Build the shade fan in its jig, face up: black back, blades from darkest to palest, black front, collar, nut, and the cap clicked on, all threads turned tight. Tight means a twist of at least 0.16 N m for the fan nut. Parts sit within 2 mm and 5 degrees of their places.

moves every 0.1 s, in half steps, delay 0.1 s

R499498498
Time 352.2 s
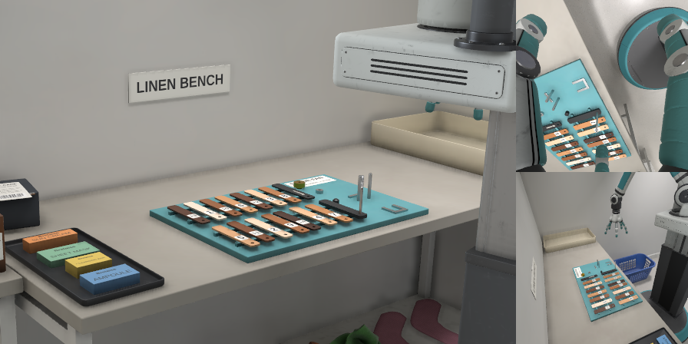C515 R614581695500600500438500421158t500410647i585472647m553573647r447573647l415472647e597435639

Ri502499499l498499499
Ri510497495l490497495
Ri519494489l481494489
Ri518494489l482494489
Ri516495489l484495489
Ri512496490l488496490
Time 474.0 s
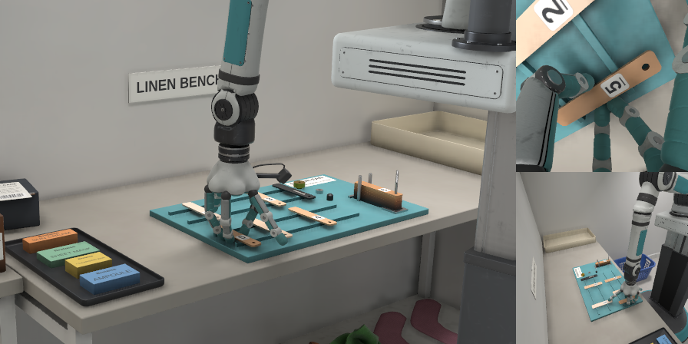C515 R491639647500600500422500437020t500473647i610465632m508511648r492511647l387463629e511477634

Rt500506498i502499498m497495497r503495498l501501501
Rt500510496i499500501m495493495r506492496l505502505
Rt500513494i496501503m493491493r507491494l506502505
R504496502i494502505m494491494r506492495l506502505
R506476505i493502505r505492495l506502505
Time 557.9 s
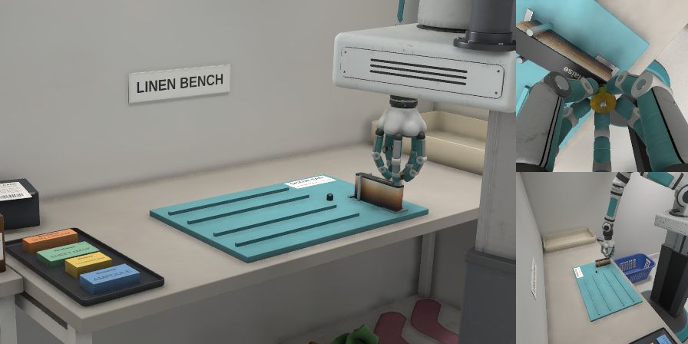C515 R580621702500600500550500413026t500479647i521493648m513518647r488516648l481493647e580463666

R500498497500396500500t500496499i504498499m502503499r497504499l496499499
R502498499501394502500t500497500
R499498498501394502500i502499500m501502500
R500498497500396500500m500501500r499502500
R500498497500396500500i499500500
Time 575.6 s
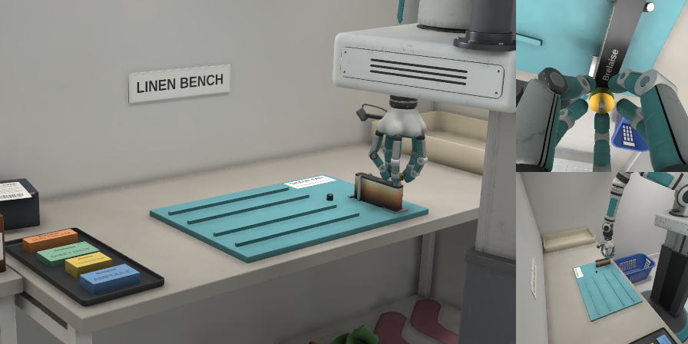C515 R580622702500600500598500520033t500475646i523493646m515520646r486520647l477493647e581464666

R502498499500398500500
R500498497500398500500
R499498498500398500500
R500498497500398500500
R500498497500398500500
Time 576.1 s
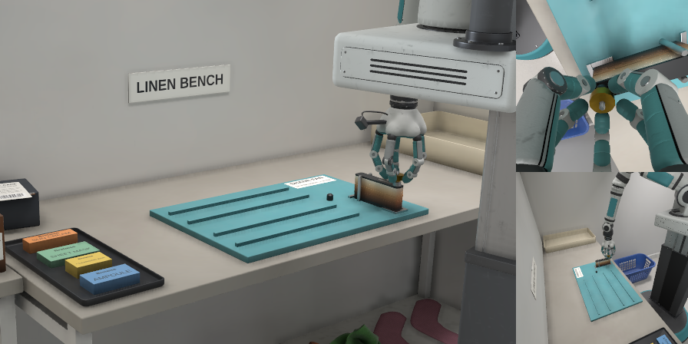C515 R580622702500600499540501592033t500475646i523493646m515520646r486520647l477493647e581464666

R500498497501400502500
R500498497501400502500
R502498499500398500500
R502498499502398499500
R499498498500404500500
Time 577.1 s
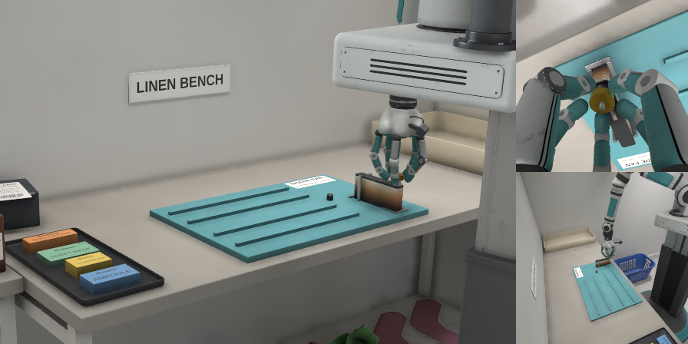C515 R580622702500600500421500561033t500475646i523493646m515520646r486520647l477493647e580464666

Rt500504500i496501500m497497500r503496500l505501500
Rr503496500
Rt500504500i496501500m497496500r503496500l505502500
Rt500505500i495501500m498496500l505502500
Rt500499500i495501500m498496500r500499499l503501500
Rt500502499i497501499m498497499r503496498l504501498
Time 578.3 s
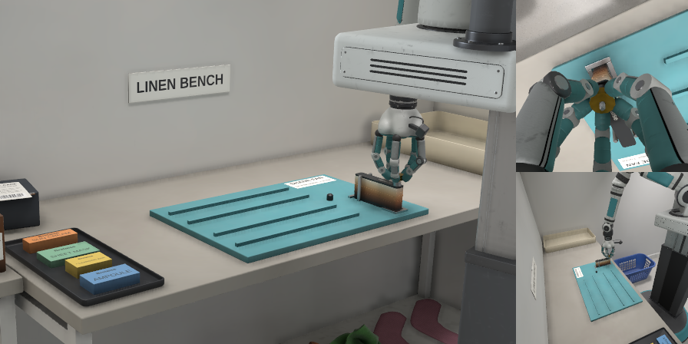C515 R580622702500600500421500562022t500480646i518494646m511516646r489516647l483494646e580464666

R500498497500542500500
R500498497500582500500
R500498497500602500500t500508496i489504494m493490494r507488493
R500498497500604500500t500509496i487505493m492489493r508487492l514505493
R500498497500604500500t500510495i486505492m491488492r509485491l515505492
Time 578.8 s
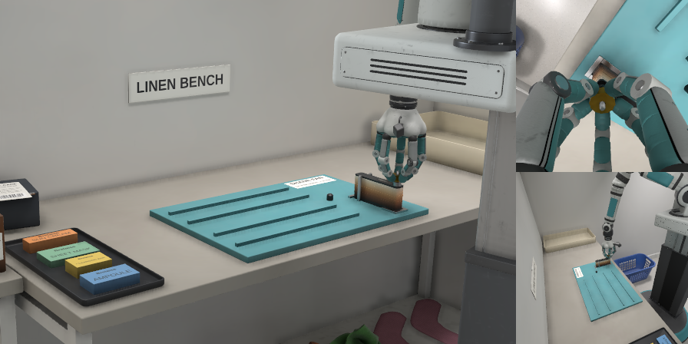C515 R580622702500600500480500598022t500481646i518494646m511516646r489516647l483494646e580464666

R499498498500604500500t500511494i485506491m491487491l516506490
R499498498500604500500
R502498499500604500500
R502498499500606500500
R499498498500606500500
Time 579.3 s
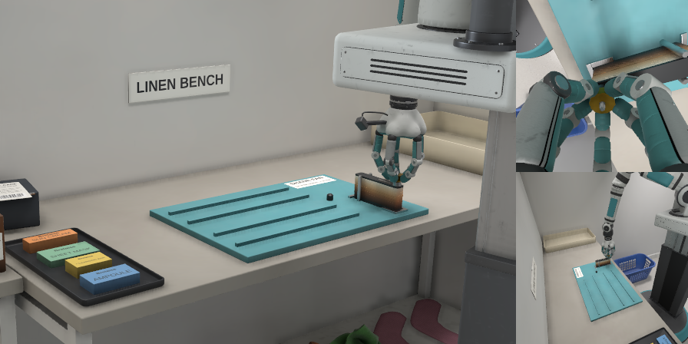C515 R580622702500600500563501577022t500481646i518494646m511515646r490516647l483494646e581464666

R499498498500604500500
R502498499500604500500
R502498499500604500500r508484491l516505491
R500498497500600500500
R500498497500580500500
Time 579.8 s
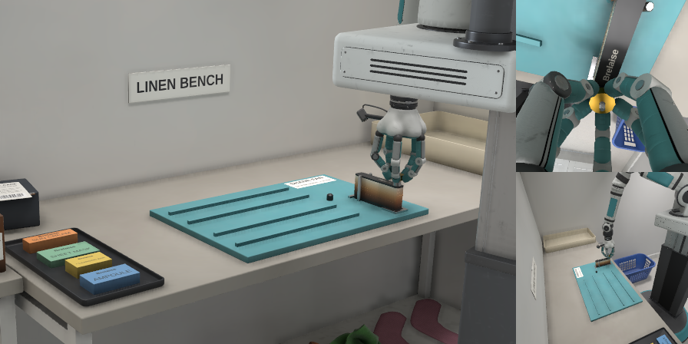C515 R580622702499600499598501482022t500481646i518494646m511515646r489515647l483494646e581464666

R500498497500558500500
R500498497499548498500t500509495i488506493m492490493r506486492l514504492
R499496498500546497500t500508496i490507494m493492494r505487493l513502493
R499496498502546499500t500509496i489508493m491491494r505485492l515502493
R502498499501548502500i487510492m489490493r506483491l517501492
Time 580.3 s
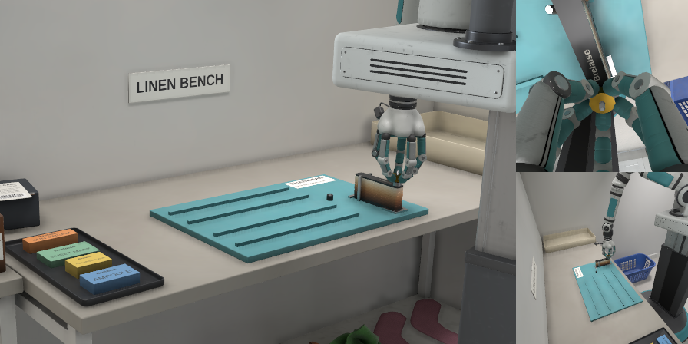C515 R580622702500600499578500438022t500481646i517491646m513514646r491516647l482496646e580464666

R502498499500548500500t500510495i486511491m487490492r506482490l518500491
R500498497500544500500i486512491m485491491r508485491l518498491
R500498497500526500500i487513491l518497491
R502496499500510500500
Ri488515491m484492491l518495491
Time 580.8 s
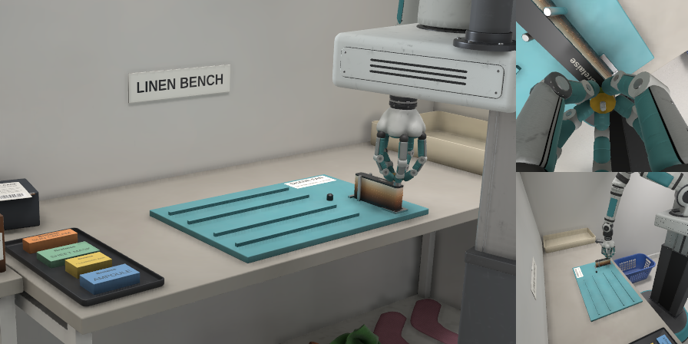C515 R580622702500600499557500418021t500482646i517491646m514513646r489514646l483498646e581464666

hold
R500498497t500507496i489508493m490492493r506489493l513500493
Rt500502499i497504498m496498498r502496498l505499498
Rt500499500i500499500m501500500r500501500l499500500
Ri501500500m500501500
Rt500499500m500501500r499500500l499499500
Rt500499500i501501500m500501500r499500500
Rt500497500i503500500m501503500r498502500l498498500
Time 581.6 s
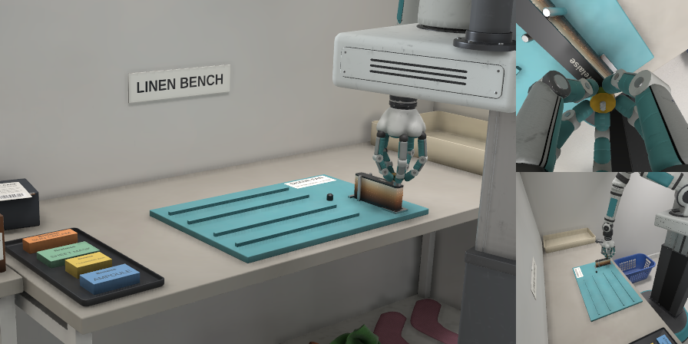C515 R580622702500600499556500417025t500480646i519489646m515515646r488516647l481498647e580464666

Rt500497500i504500500r498503500l497498500
hold
Ri501500500
Ri501501500m500502500r499502500l497498500
Rt500499500i501502500m499502500l498497500
Rm499502500
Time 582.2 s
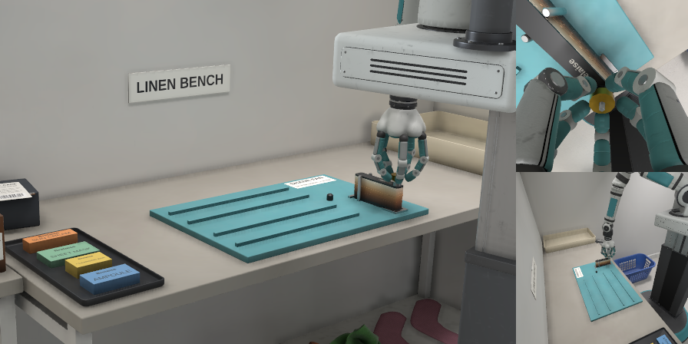C515 R580622702500600499556500417032t500477646i522490646m516518646r486520647l477495647e581464666

Ri501502500m499502500
Rt500499501l500499500
Ri501501500
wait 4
R502478499t500504500i497501500m498498500r502497500l504501500
R497458500t500502499i498501500m499499500r502497499l503500499
R478456507502502499500t500506497i493502497m495494497r505493496l508502496
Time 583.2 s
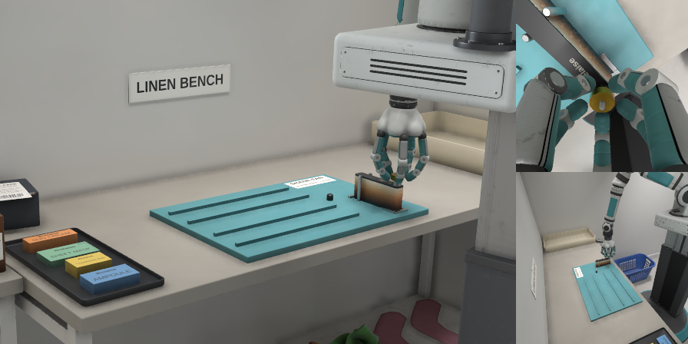C515 R580619702500600499556500417031t500477647i523493646m514519646r486519647l478493647e580461664

R456468518502504499500t500501500i499501500m499499500r501498500l502500500
R438498527500506500500t500502499i498501499m499498499r501498499l502501499
R427528533500508500500t500505498i494502497m496495497r504495497l506502497
R423542534500506500500t500500501i500500501m500500501r499501501l499500501
R421542535501506502500t500501500i497501499m498498499r502497499l503501499
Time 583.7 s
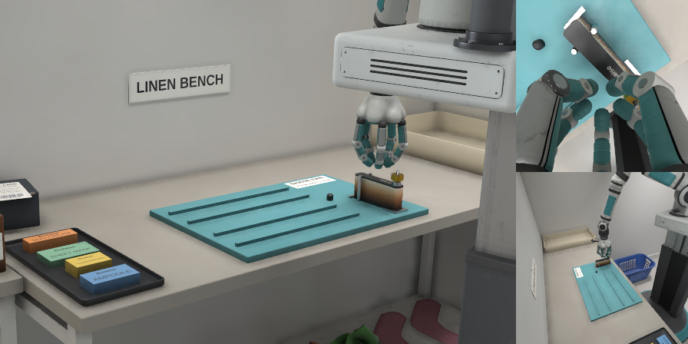C515 R565618709500600500552499415019t500482644i517495644m511515644r490514644l484495644e569465666

R424540533501506502500t500497502i504498503m503504503r497504503l495499503
R430538530500506500500t500498501i502499502m501502502l497499502
R444530525
R461520515501504502500
R480508507
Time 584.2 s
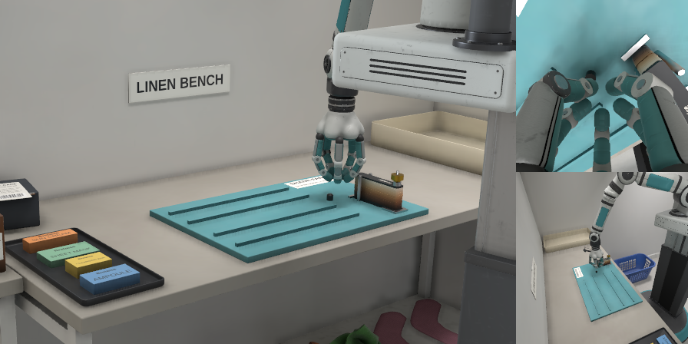C515 R548628717501600499548499413025t500479646i520494647m512517647r488516647l480494646e560477669

hold
hold
hold
R502514496
R502532496
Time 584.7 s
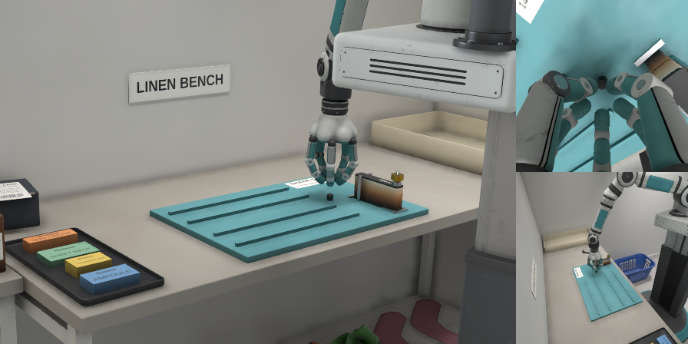C515 R545630718500600500547500412026t500479647i520493647m512517647r488517647l480494647e559479669

R502534496
R502526499
R500522497
R500518497
R500510497
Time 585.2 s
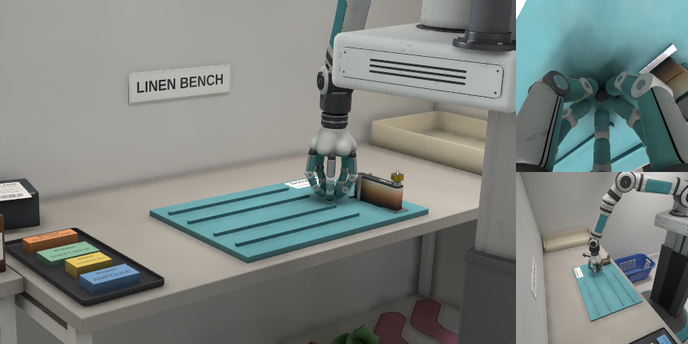C515 R546638718500600500547500412026t500479647i520493647m512517647r488517647l480494647e558486671

hold
hold
Rt500502500i498501500m499498500r501498500l502501500
Rt500505500i495502500m497495500r503496500l505502500
Rt500505500i494502500
Rt500505500i494502500m497495500r503495500l505502500
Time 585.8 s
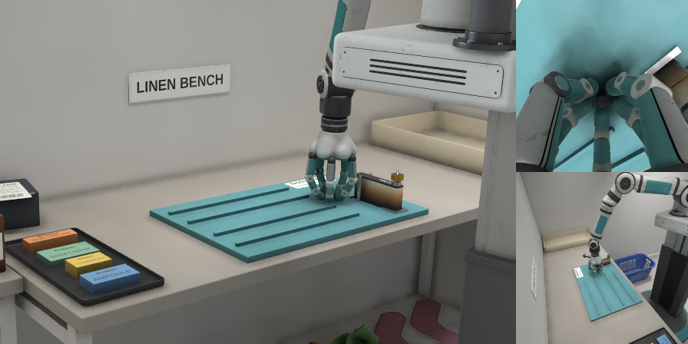C515 R546639718500600500547500412021t500482647i518494647m511515647r489515647l483495647e558486671

Rt500505500i493502499m496495500r503495500l505502500
R500500497t500505500i493502499m496495500r503495500l505501500
Rt500502500i493502499r504495499l506502499
Rt500503498i495502497m497496497r503496497l505501497
Rt500506496i491503494m494492494r506493494l509503494
